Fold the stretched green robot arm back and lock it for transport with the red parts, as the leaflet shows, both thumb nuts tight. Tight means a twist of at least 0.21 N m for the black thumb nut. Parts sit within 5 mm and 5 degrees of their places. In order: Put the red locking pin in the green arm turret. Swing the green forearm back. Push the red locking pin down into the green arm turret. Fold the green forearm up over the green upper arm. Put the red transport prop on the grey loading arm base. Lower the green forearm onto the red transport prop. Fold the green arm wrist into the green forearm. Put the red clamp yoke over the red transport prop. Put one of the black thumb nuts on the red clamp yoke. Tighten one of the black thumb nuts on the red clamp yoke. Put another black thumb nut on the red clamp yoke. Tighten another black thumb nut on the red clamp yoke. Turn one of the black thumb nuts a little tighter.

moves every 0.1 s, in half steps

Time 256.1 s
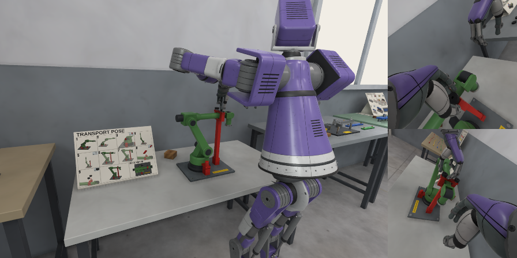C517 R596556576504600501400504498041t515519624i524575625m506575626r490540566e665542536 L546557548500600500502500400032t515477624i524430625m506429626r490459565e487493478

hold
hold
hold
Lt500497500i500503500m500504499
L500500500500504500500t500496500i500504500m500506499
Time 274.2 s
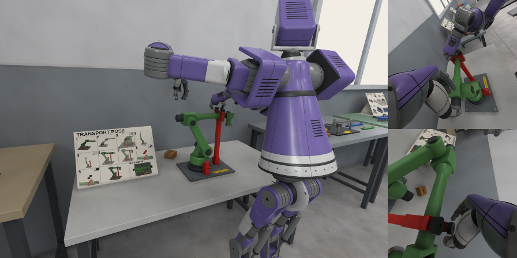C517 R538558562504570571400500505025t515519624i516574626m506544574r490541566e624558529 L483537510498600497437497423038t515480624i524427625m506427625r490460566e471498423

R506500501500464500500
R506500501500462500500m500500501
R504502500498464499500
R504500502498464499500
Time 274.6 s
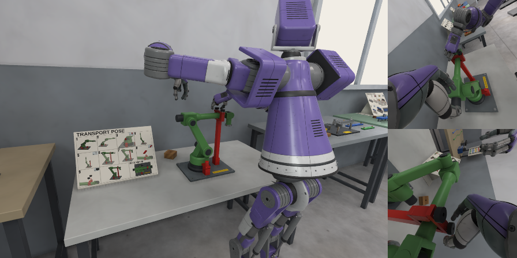C517 R538558562485570570402501478025t515519624i516574626m506543574r490541566e633556532 L483537510498600497437497423038t515480624i524427625m506427625r490460566e471498422

R505500503500464500500
R505500503499464502500
R505500503499464502500
R505500503500464500500
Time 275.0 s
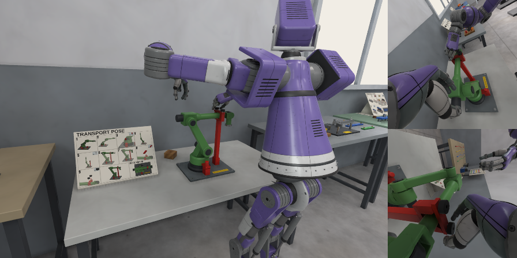C517 R539558562467570563411500454025t515519624i516574626m506543574r490541566e641553535 L483537510498600497437497423038t515480624i524427625m506427625r490460566e471498422

R505500503500462500500
R504500505498464499500
R504500505498464499500
R504502502500464500500
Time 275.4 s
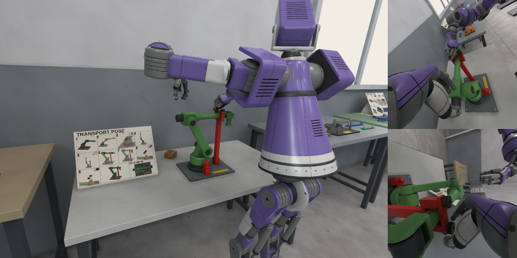C517 R539558562452570553426501432025t515519624i516574626m506543574r490541566e645548538 L483537510498600497437497423038t515480624i524427625m506427625r490460566e471498422

R503500504500464500500
R503500504500464500500
R503498504500468500500
hold
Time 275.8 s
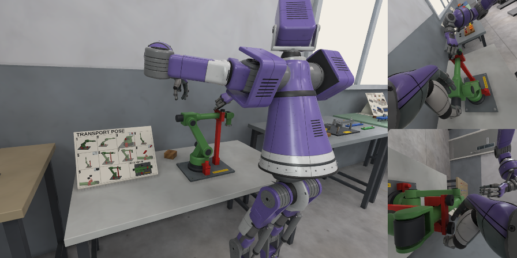C517 R539558563442570541443501418025t515519624i516574626m506543574r490541566e644545540 L483537510498600497437497423038t515480624i524427625m506427625r490460566e471498422

R500500500500494500500
hold
hold
R500500500500498500500t500504501i499495500
R502500501500494500500t500509501i499489500
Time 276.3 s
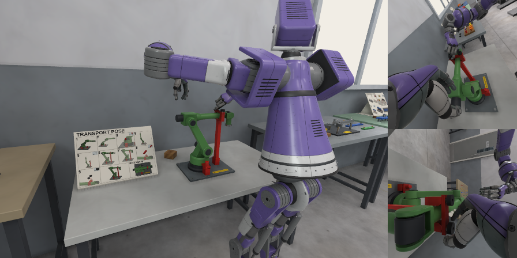C517 R539558563440570539446501416022t515520625i515572626m506543574r490541566e643545540 L483537510498600497437497423038t515480624i524427625m506427625r490460566e471497422

Rt500512500i500487500
Rt500513500i500493500
Rt500502499
Rt502516495i503481494m500500498r500500499
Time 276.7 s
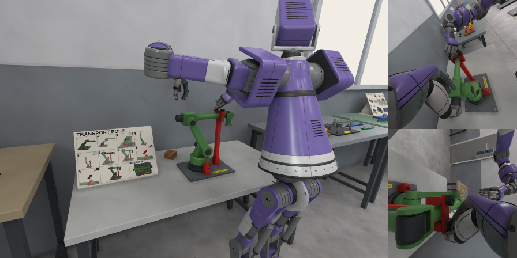C517 R539558563440570538447501415013t515527625i515566627m506543574r490541566e643545540 L483537510498600497437497423038t515480624i524427625m506427625r490460566e471497423

Rt504530488i507466485m500500497r500500497
Rt505540480i509459477m500500497
Rt505541480m500500497r500500497
Rt505542479i509459476m500500497r500500497
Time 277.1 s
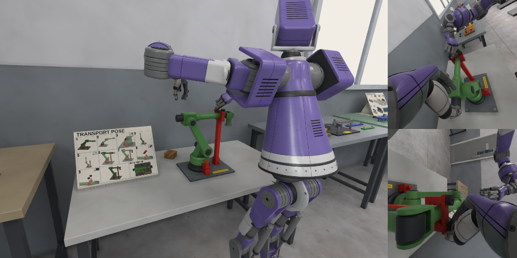C517 R539558563440570538447501415010t515529624i515564626m506544571r490541562e643545540 L483537510498600497437497423038t515480624i524427625m506427625r490460566e471498423

Rm500500497
R500500500500504500500i509458477m500500497r500500497
R498502499500518500500t505540480i509459477m500500497
R497502496498530499500t504539481i508459478m500500497r500501497
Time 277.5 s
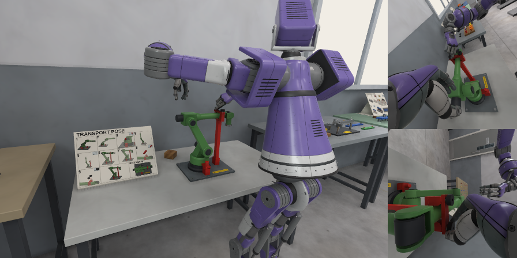C517 R539558563443570543440501420010t515529624i515564626m506544567r490541559e644545540 L483537510498600497437497423038t515480624i524427625m506427625r490460566e471497423

R496500495500536500500
R497500496500536500500t506538482i508461479m500500497r500501498
R497500496500538500500t506537483i507462480r500501498
R497500496500538500500
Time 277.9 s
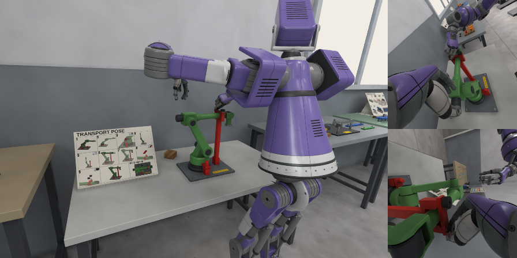C517 R539559562456571555422500437011t511527624i516562625m506544564r490542556e645547539 L483537510498600497437497423038t515480624i524427625m506427625r490460566e471498422

R496500498502538501500t509539482i507464482m500501499r499501499
R496498498503536499500t511541481i507464482
R498498499503528499500t512543480i507464481
R499498502501518498500
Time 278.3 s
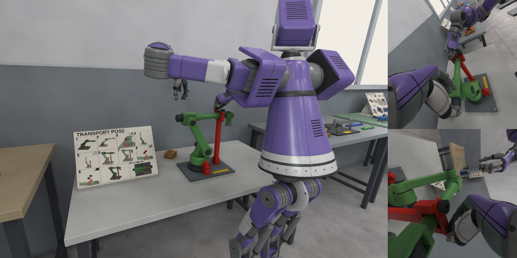C517 R539559562467570563411500454012t510526625i516561624m506545563r489543556e642550537 L483537510498600497437497423038t515480624i524427625m506427625r490460566e471498422

R501498503500510500500
R502498501i507465482
hold
R499500502503502499500
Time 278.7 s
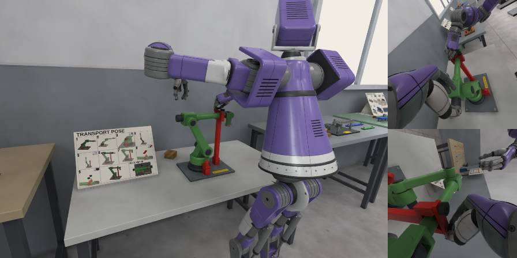C517 R539558562470571564410500457010t514529624i516562625m506545563r489543556e642551536 L483537510498600497437497423038t515480624i524427625m506427625r490460566e471497422

Rt508540481
hold
R499500502500496500500t505527490i504475490
R501500503500482500500t501507499i501494499
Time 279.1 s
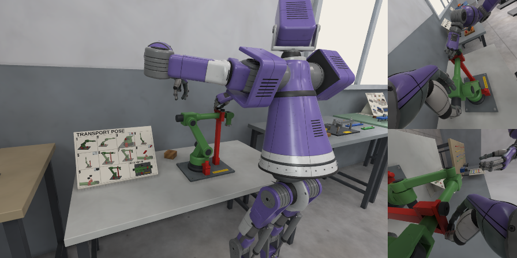C517 R539558562469570565410500457010t515528624i517562625m506545563r489543556e642551536 L483537510498600497437497423038t515480624i524427625m506427625r490460566e471497422

R501502503500472500500t499499500i499501500
Rt498498500i496501499
R501502503500492500500t499498499i499501499
Ri499501499
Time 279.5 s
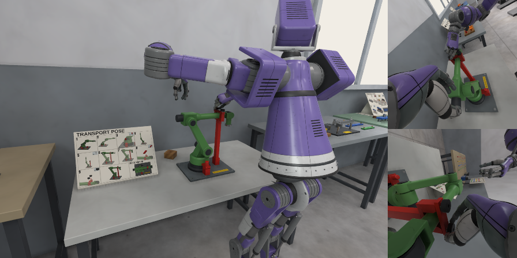C517 R539558562461570560416500446015t515525624i516565625m506545563r489543556e644549538 L483537510498600497437497423038t515480624i524427625m506427625r490460566e471498423

Rt499493500i499506500m500499503r500499502
Rt500490500i499512500m500500506r501498506
Rt500494500i499509500m500500506r501498508
R499500497t501498500i500503500m500500506r501498506
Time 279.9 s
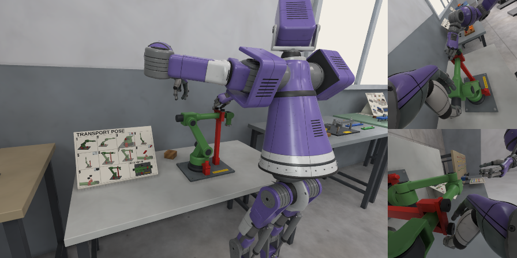C517 R539558562461570560416500446028t514517624i515575625m506544569r490541562e644549538 L483537510498600497437497423038t515480624i524427625m506427625r490460566e471498423

Rt500501500m500499505r500499504
R500500500t500506500i500497500m500499505r500500503
R498500504t500511500i500492500
R497498505t500512500i500489500
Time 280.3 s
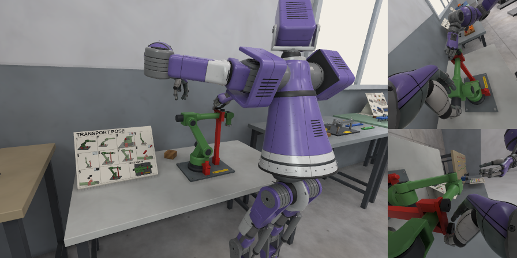C517 R539558563461570560416500446017t515525624i515570625m506543574r490540566e644549538 L483537510498600497437497423038t515480624i524427625m506427625r490460566e471497423

Rt500510500i500489500
R500500500t500501500i500499500
Rt501507498i502494498m500500498r500500498
Rt501514495i502488495m500500497r500500497
Rt501515495i502486495
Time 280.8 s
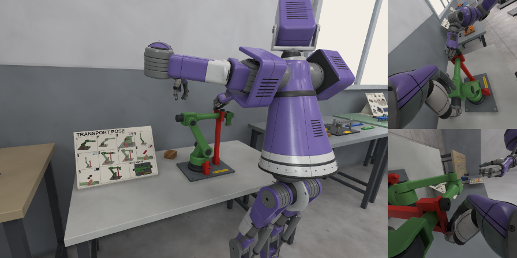C517 R539558563461570560416500446012t515528624i516566625m506543573r490540564e644548538 L483537510498600497437497423038t515480624i524427625m506427625r490460566e471497422

Rt501517495i502484495m500500497r500500497
Rm500500497r500500497
Ri502485496m500500497
R502500496m500500497r500500497
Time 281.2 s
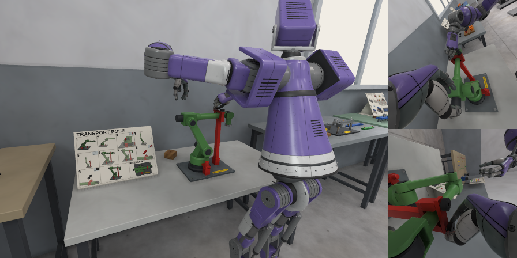C517 R539558563461570560416500446011t515529624i515566625m507543569r490540561e644548538 L483537510498600497437497423038t515480624i524427625m506427625r490460566e471497422

R501500494
Rm500500497r500501497
R501500498
Rm500500497r500501498
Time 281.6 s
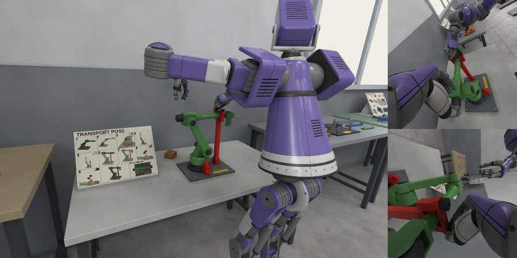C517 R539558562461570560416500446011t515529624i515566625m507543566r490541557e644549538 L483537510498600497437497423038t515480624i524427625m506427625r490460566e471497422

hold
Rt501510497i502489497
Rt500502500i500497500m500500501
Rt500499500i500501500r500500501
Rt500499500i500501500
Rt500499500i500502500
Rt500498500i500502500
Rt500493500i500506500m500500503r500499502
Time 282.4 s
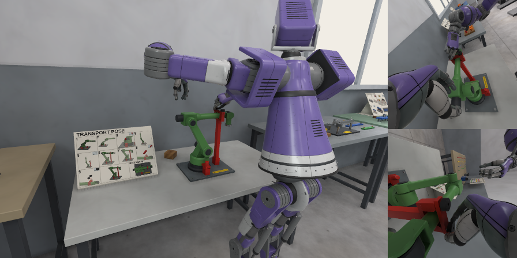C517 R539558562461570560416500446015t515526624i515569625m507543565r490542558e644549538 L483537510498600497437497423038t515480624i524427625m506427625r490460566e471498423

Rm500500506r500499505
Rm500500506r500499506
Rm500500505r500499505
Rm500500503r500500504
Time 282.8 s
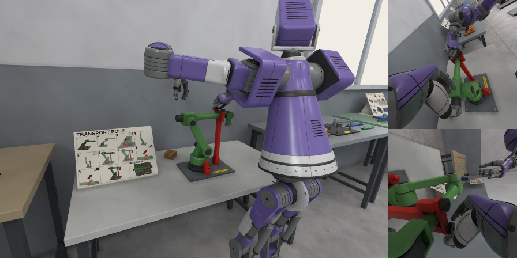C517 R539558562461570560416500446024t515520624i515574625m507543572r490540564e644549538 L483537510498600497437497423038t515480624i524427625m506427625r490460566e471498423

hold
Rm500500501
hold
hold
R500474500
